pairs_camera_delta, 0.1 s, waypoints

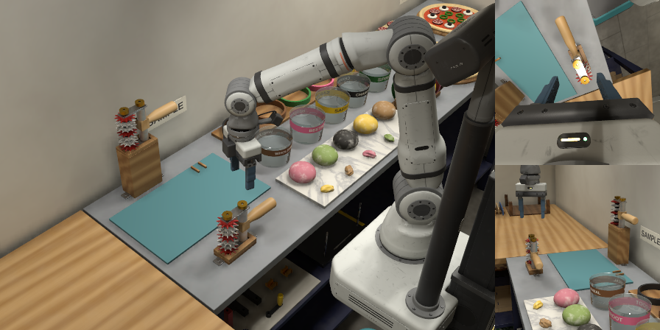R -13 24 1486, 0 78 62, 46 55 -70, 70. Base. Camera 1190, 0 -78 -63

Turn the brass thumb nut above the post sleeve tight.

done
